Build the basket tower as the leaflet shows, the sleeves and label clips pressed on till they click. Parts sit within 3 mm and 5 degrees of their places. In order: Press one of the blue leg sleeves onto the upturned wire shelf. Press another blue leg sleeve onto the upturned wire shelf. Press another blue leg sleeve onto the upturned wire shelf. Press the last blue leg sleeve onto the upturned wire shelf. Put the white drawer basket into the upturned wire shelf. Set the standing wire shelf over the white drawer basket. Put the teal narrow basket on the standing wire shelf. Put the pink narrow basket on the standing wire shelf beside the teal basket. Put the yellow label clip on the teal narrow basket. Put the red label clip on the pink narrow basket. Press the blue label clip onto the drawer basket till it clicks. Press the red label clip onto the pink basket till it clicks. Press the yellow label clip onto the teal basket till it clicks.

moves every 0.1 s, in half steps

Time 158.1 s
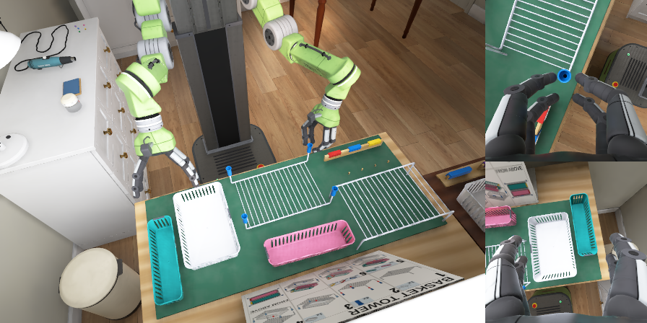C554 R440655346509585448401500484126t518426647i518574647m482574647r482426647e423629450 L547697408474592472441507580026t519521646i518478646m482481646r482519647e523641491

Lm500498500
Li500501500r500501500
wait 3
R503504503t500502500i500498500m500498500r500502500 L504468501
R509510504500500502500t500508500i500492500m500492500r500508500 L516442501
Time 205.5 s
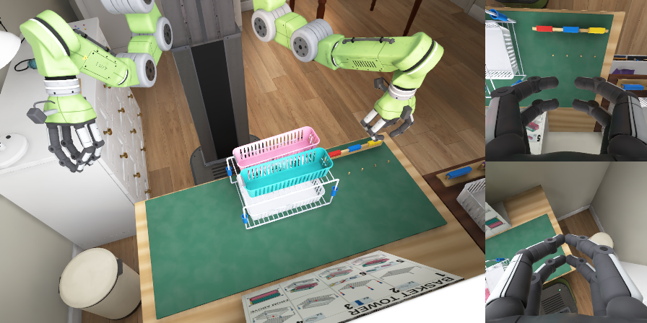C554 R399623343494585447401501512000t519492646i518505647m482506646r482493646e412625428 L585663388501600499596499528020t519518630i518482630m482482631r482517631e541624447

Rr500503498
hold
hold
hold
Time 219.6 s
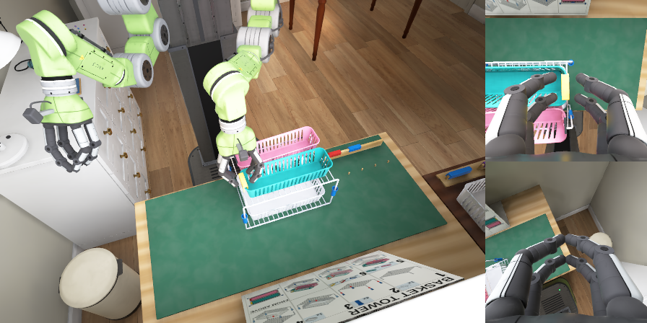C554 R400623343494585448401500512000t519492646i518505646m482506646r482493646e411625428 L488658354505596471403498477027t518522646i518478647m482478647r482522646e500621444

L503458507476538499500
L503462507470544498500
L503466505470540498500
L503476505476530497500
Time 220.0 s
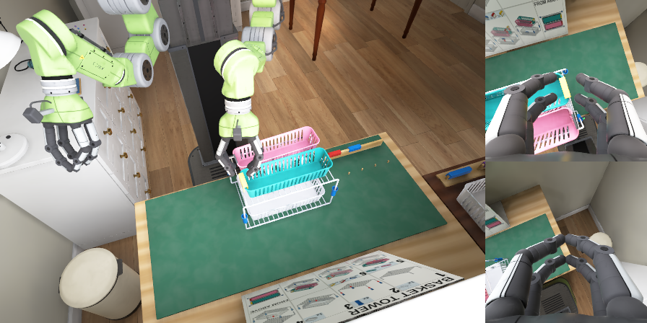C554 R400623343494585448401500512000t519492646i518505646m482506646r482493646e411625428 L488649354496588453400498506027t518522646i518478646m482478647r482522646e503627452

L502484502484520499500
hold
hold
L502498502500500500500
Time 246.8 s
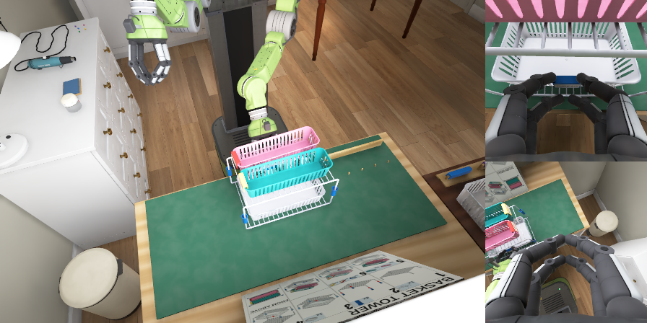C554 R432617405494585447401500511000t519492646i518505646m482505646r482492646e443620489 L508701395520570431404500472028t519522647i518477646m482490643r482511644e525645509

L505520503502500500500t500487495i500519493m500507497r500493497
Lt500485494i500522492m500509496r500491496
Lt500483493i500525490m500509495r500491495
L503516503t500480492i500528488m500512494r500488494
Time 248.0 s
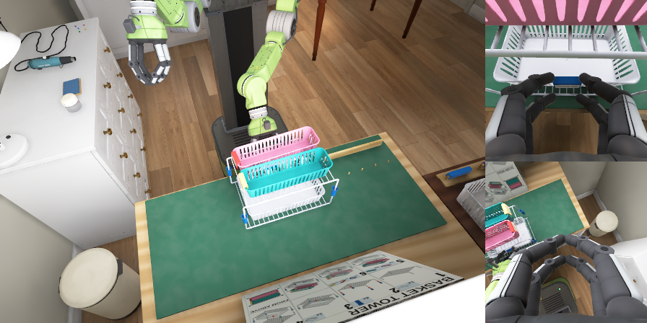C554 R432617405494585447401500511000t519492646i518505646m482505646r482492646e443620489 L508700396520570432404500472036t519527647i518474646m482475647r482525647e525645509

L502494500i500499500
hold
hold
hold
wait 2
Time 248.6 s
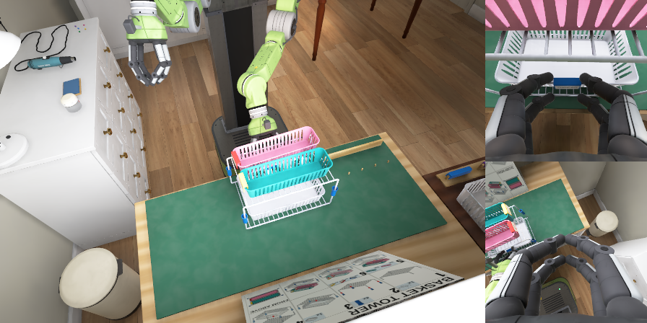C554 R432617404494585448401500511000t519492646i518506646m482505646r482492646e443620489 L509699395520570432404500472037t519527646i518473646m482474647r482526647e525645509

L501498504
hold
hold
hold
R501498506 L494482529
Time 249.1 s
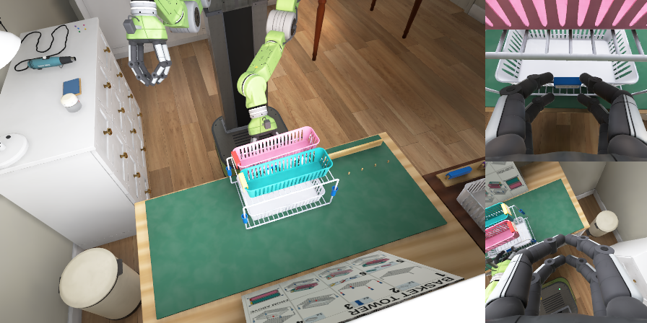C554 R432617404494585448401500511000t519492646i518506646m482505646r482492646e443620489 L509699396520570432404500472037t519527646i518473646m482474647r482526647e525645509

R505500505 L487460552
R522510492500494500500i500496498e503514484 L483430558502502500500
R544524477502486500500e508524471 L488406547504504501500t500498500i500502500m500503500r500497500
R564540461504480501500e514526464 L490394537506504501500t500496500i500504500m500505500r500495500
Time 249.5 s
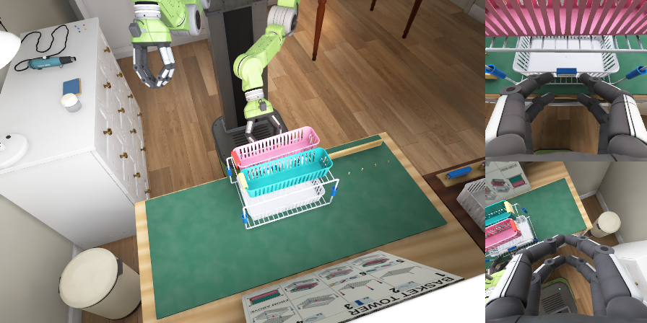C554 R436620402496585448400500507000t519492646i518505646m482505646r482492646e443623487 L505686406518571432403500474037t519527646i518473646m482474647r482526647e527645518

R578550449504476501500e519522467 L493390533506504501500t500496500i500504500m500505500r500495500
R583552446502474500500e522514474 L493388533506504501500t500496500i500504500m500506500r500495500e501480506
R583552448502472500500 L499388533506506499500t500496500i500504500m500505500r500495500e500478500
R582552450502472500500 L521394525506506499500t500496500i500504500m500506500r500495500e506474493
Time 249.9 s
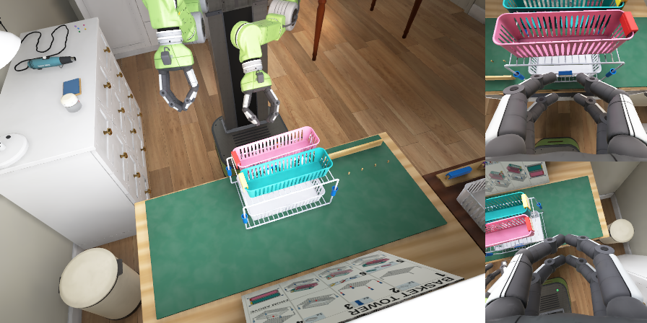C554 R453631391505587451401499489000t519492646i518505646m482505646r482492646e448626481 L504664412515574434403500478027t519521646i518478646m482481647r482520647e527640520

R582550450500474498500 L549404511506506501500t500496500i500504500m500506500r500495500e513468486
R583552448498474498500 L580436491508506502500t500496500i500504500m500506500r500495500e522474484
R583552446498474500500 L600464474506506501500t500496500i500504500m500506500r500495500e529480480
R581550448498474500500e515506479 L606488462506506501500t500496501i500504501m500506500r500495500e533490472
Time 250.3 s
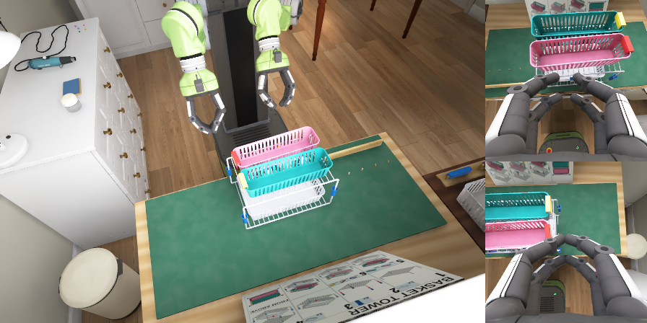C554 R470642380514587453404500470000t519492646i518505646m482505646r482492646e452629473 L518651411512577437402500482017t519516646i518483646m482487647r482514647e532635518

R578550451498474498500e523504468 L604498453504506501500t500496501i500504501m500506500r500495500e519494479
R564538461497478497500 L593508438504506501500t500495500i500505500m500506500r500494500
R545528473496484499500 L579516429504506501500t500494500i500506500m500505500r500494500
R523512487 L556516428504504501500t500494500i500506500r500494500
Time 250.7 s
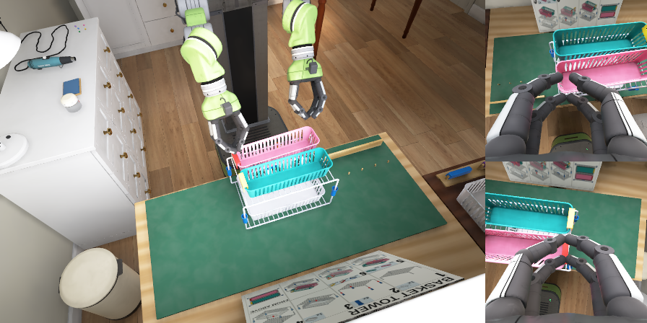C554 R484651371521587456410500456000t519492646i518505646m482505646r482492646e456629467 L537652398508579439401500487006t519510647i518488647m482494647r482508647e538632508

L535518440502504500500t500495500i500506500
L513508466t500498499i500504499m500503499r500497499
L502502490t500495498i500507497m500509496r500491496
R499496504i500497499 Lt500491495i500513493m500516492r500484492
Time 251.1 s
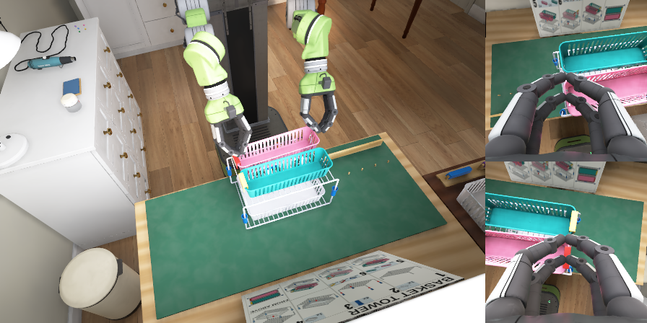C554 R485652370522587455411500455000t519492646i518505646m482505646r482492646e457630467 L542655390507580440401500489000t519506647i518493647m482494648r482506647e540629501

Li500513494
Lt500497499i500505498m500507497r500493497
Li500504498m500506497r500494497
R502500502
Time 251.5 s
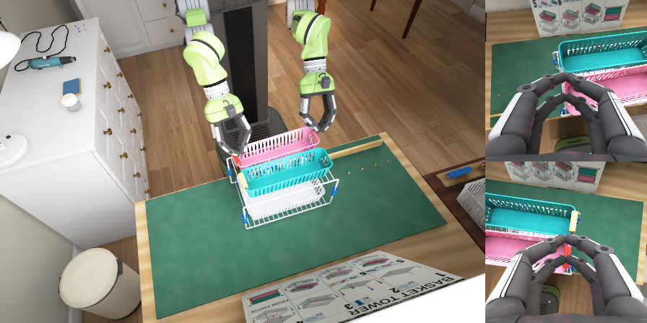C554 R485651370522587455411500455000t519492646i518506646m482505646r482492646e457630467 L542655390507580440401500489000t519506646i518493646m482494647r482506647e540629501

L500500502i500504498m500506497r500494497
R502498502 Lt500497498
hold
R502498502 Lm500505497
Lt500498499r500495497
R500508502 L500506502
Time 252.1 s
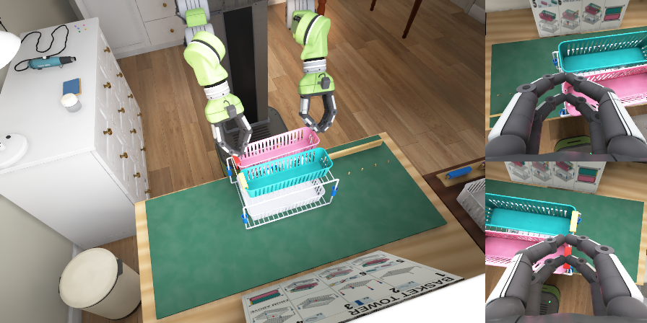C554 R485652370522587455411500455000t519492646i518506646m482505646r482492646e457630467 L542655390507580440401500489000t519506646i518493646m482494647r482506647e539630501

R499526504 L500520502
R499534504 L502528502r500495498
R499528504 L502522502m500505498
R500518502i500496498 L502512502
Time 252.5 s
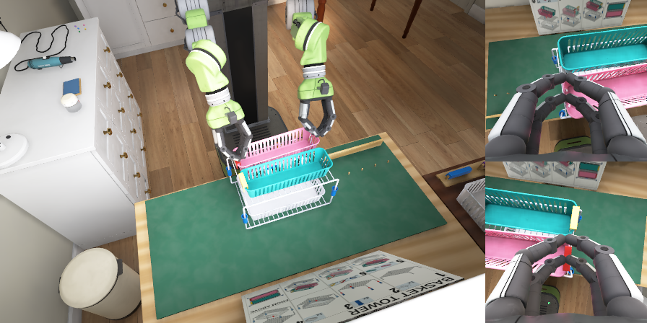C554 R485657370522587455411500455000t519492646i518506646m482505646r482492646e456632469 L542660390507580440401500489000t519506646i518493646m482494646r482506646e540631502

R500514502 Lr500495498
R502512502 L499504504m500503498r500497498
R502516502m500497499
R502518500 Li500504498r500497498
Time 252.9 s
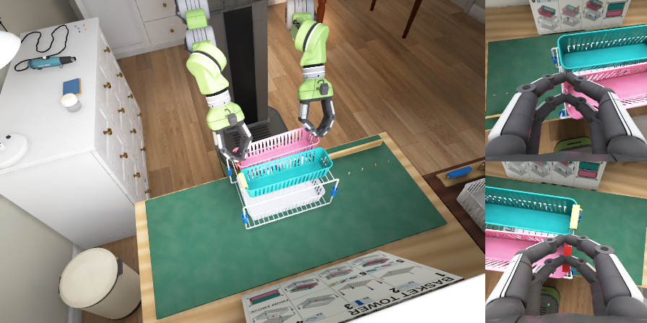C554 R485658370522586454410499455000t519492646i518505646m482505645r482492646e456633469 L542660390507580440401500489000t519506646i518493646m482494646r482505645e540632502

Lm500502499r500498499
R502516502502500498500 Lm500504499
Rm500498500
Lr500499499
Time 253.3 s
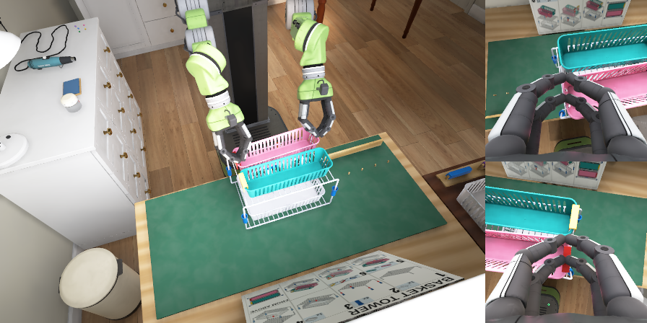C554 R485659370522586455410500455000t519492646i518505646m482504644r482492646e456633469 L542660390507580440401500489000t519506646i518493646m482494646r482506645e540632502

R503512503 Li500503499m500503499
R502504502500500500500 L500502502
R501502504 L500502500m500502499r500499499
R499502504
R499502506 L498502498r500499499
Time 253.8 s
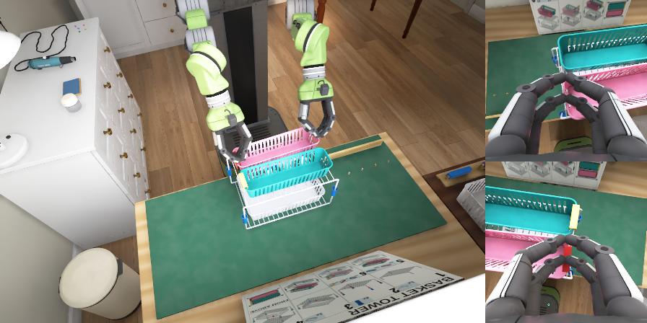C554 R485659370522586455411500455000t519492646i518505646m482505645r482492646e456633469 L542660390507580440401500489000t519506646i518493646m482495645r482506645e540631502

R497502505 L499502496m500501499
R497502505 L499502496
L499500496m500501499r500500499
Lr500501500
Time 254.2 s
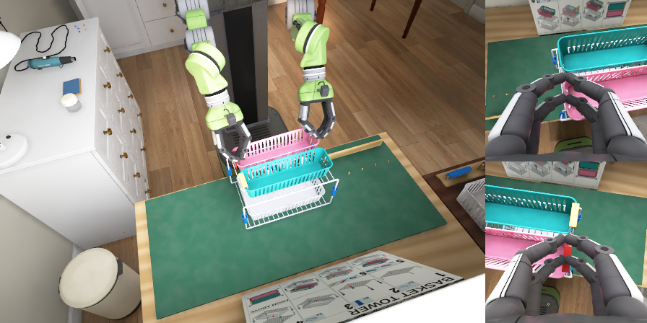C554 R484659371522586455410500455000t519492646i518505646m482505645r482492646e456633469 L542660389507580440401500489000t519506646i518493646m482494645r482506644e539631501

Ri500497499
Lm500501500
hold
Lr500499500
R503494497 L500492498
R507480487 L504476493
R512472464 L510468473m500500499
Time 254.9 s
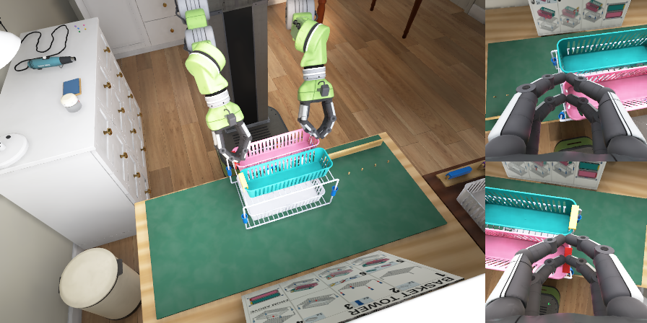C554 R485657369522586455410500455000t519492646i518506646m482505645r482492646e456632468 L542658388507580440401500489000t519506646i518493646m482494645r482508645e540630500

R519480439 L517478448
R522492425 L523492429
R522500425500500500500 L525496422m500501500
R516506444 L520502435m500502500r500498500
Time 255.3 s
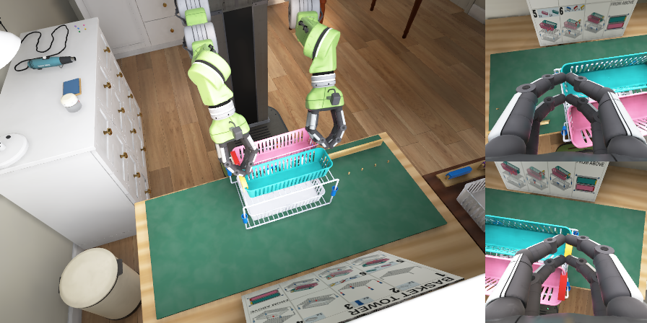C554 R489655355522587456411500455000t519492646i518506646m482505645r482492646e459622456 L546656374507580441401500489000t519506646i518493646m482493645r482507645e541622487

R507514475 L512514464
R502518498 L504520489
R501514506 L502516500r500498499
R501510504i500496498 L501512504m500502499
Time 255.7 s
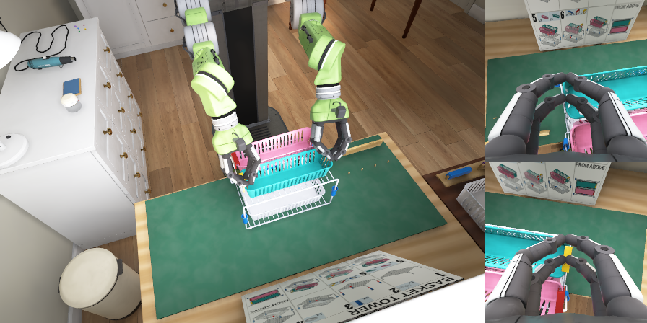C554 R490658351522586455411500455000t519492646i518506646m482505645r482492646e460621454 L548659369507580440401500489000t519506646i518493646m482493645r482507645e542620483

R502516500 Lm500503499r500497499
R502518500 Lm500504499
hold
hold
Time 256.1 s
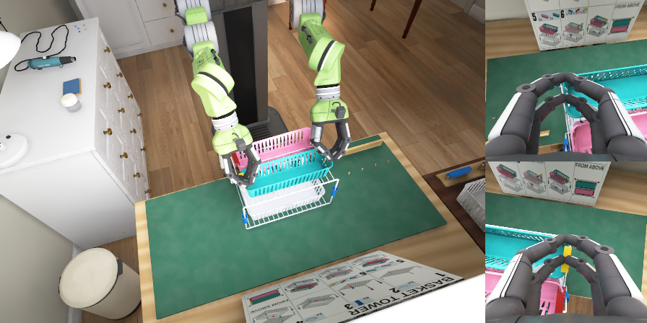C554 R490659351522586454410499455000t519492646i518505646m482504644r482491646e460621453 L548660369507580440401500489000t519506646i518493646m482494645r482506645e542620483

L500502500r500499500
R502512502 L500500500
R502504502 L500490500m500502499
R502492502 L500480502r500500499
R502478502 L501468504m500500499
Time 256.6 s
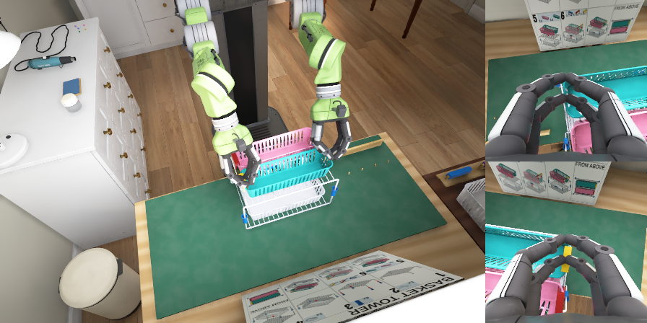C554 R490658351522587455411500455000t519492646i518505646m482505645r482492646e460620453 L548658369507580440401500489000t519506646i518493646m482494645r482507645e542620483

R501464504 L502462511t500499499m500499500r500500499
R495456513 L505460524t500508501i500494501m500489502r500509502
R490458520t500501499i500497499 L509464533t500524502i500477502m500472503r500527503
R482464527t500492501i500507501m500507501r500494500e498492502 L512466537t500533501i500467501m500463502r500536502e505510515
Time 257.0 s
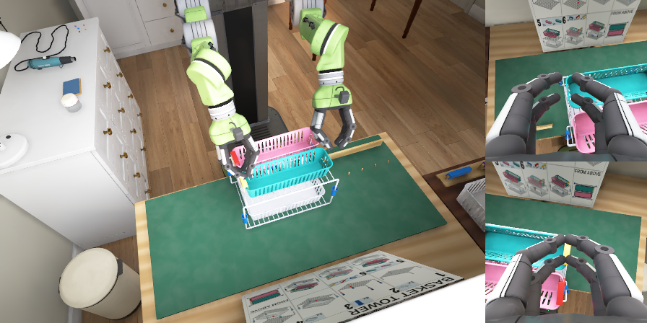C554 R488650353522586455411500455000t519492646i518505646m482505645r482492646e460619454 L549650373507580440401500489025t519521648i518481648m482477648r482523648e542619486

R477468530t500476502i500525503m500525503r500477502 L514468538t500527499i500472499m500471500r500529500
R477470532t500467501i500536501m500536501r500466501 L514470538m500485499r500516499
R477472532i500530499m500531500 L512470537i500493499r500505499
R477472532m500518499 L510470537t500501500m500500499
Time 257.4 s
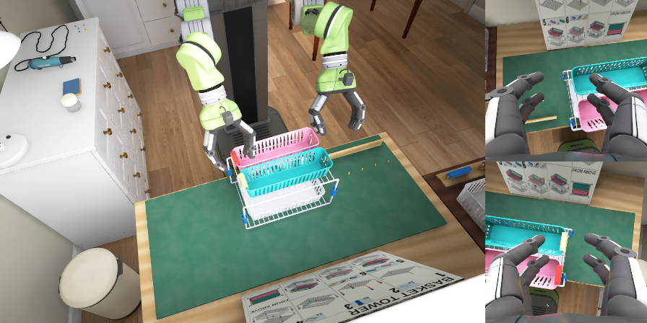C554 R483644359522586455411500455063t519459647i518538647m482539647r482461647e457620458 L552644381507580440401500489067t519542646i518459647m482456647r482544647e543621491

R477472532i500507499m500507499r500494499 L512470537r500499499
R480474528i500502500 L511472533m500501500r500499500
R482478525m500500499 L510478529t500499500m500501500r500499500
R488482520t500501500m500499500r500501500 L508482522r500499500
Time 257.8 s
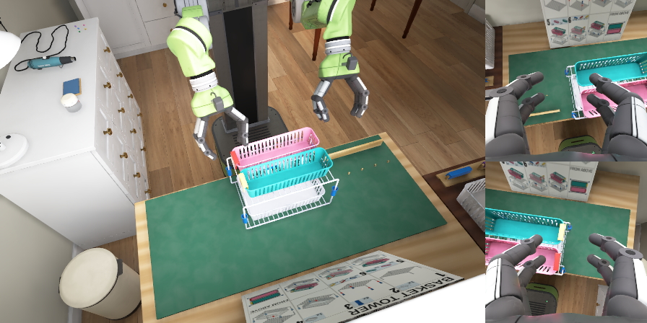C554 R479639364522586455410500455068t519458647i518542647m482542646r482458647e455620461 L554639387507580440401500489067t519542647i518458647m482457647r482543647e544621495

R491486514 L504486517i500501500m500501500
R494492509i500499500 Lm500501500r500499500
Rm500499500 L501496504m500502500r500499500
hold
Lm500501500r500499500
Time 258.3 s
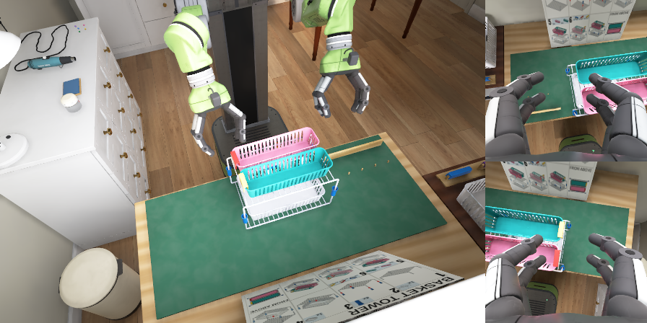C554 R478638366522586455411500455067t519458647i518542647m482541647r482458647e454620462 L554638388507580440401500489066t519541647i518459647m482459647r482542646e545621496

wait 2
R501496504
L501498504
R501498504
hold
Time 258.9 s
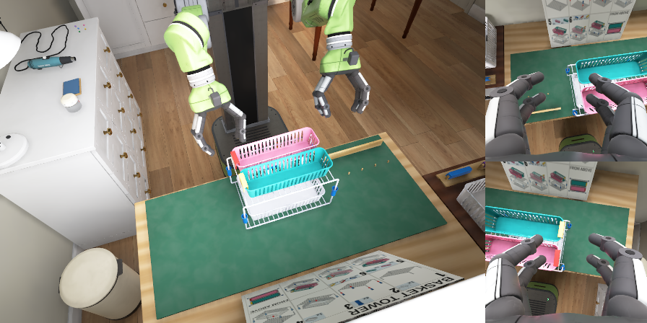C554 R478638366522586455411500455067t519458647i518542647m482541647r482458647e454620462 L554638388507580440401500489066t519541647i518459647m482459647r482541646e545621496

hold
hold
hold
hold
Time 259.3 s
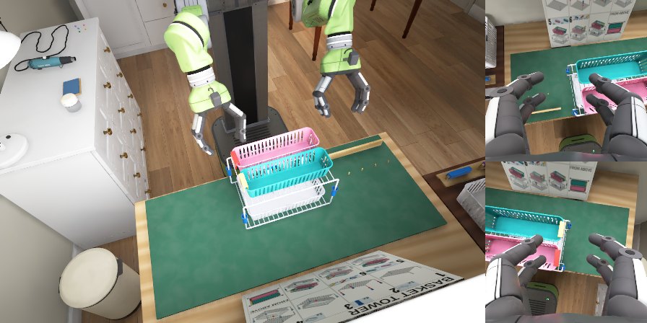C554 R478638366522586455411500455067t519458647i518542647m482541647r482458647e454620462 L554638388507580440401500489066t519541647i518459647m482459647r482541646e545621496

hold
hold
hold
hold
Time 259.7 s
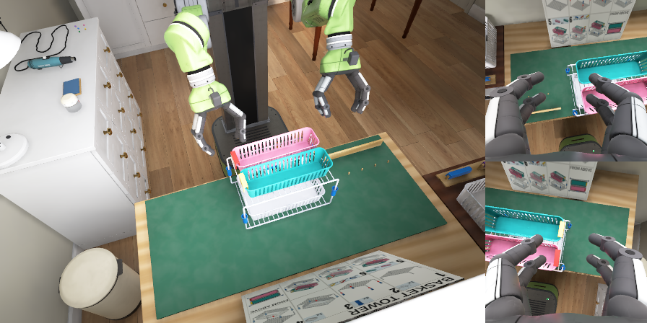C554 R478638366522586455411500455067t519458647i518542647m482541647r482458647e454620462 L554638388507580440401500489066t519541647i518459647m482459647r482541646e545621496

done
